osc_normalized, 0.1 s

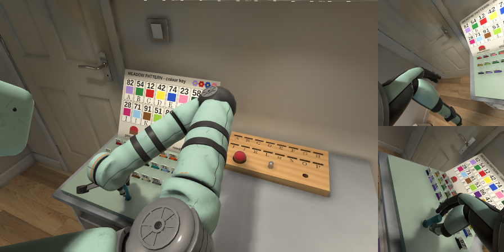R 426 -102 75, 0 0 -100, 100 -8 0, 26, tips 13 20 105, 20 58 105, 6 59 106. L 446 124 344, 0 0 -100, -98 -19 0, 81, tips 13 10 103, 18 -89 104, 3 -90 105. Base. Camera -72 -242 639, 80 -12 -59, -18 -98 -5

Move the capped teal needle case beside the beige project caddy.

[0.000, 0.000, 0.000, 0.000, 0.000, 0.000, 0.53, 0.000, 0.019, 0.000, 0.000, -0.013, 0.006, 0.000, -0.019, 0.000, 0.000, 0.000, 0.000, 0.000, 0.000, 0.000, -1.00, 0.000, 0.000, 0.000, 0.000, 0.000, 0.000, 0.000, 0.000, 0.000, 0.000, 0.000, 0.000]
